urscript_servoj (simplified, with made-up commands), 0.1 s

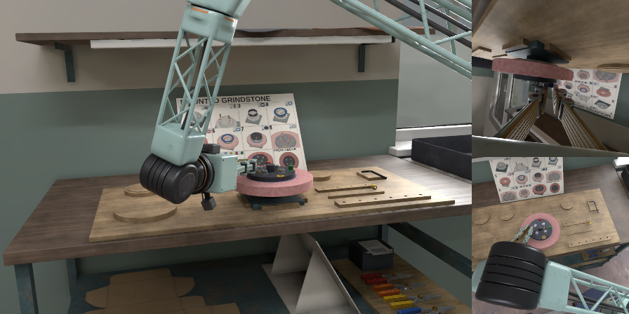R joints -66 54 108 -71 87 -17, 577 459 115, 75 -65 -15, 66 75 0, 13. Torso joints 25. Base. Camera -510 732 381, 95 -21 -21, -23 -97 -3
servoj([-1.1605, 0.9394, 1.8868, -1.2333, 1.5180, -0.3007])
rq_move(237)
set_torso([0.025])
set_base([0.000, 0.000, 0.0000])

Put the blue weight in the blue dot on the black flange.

servoj([-1.1618, 0.9376, 1.8937, -1.2406, 1.5142, -0.2966])
rq_move(222)
set_base([0.000, 0.000, -0.0003])
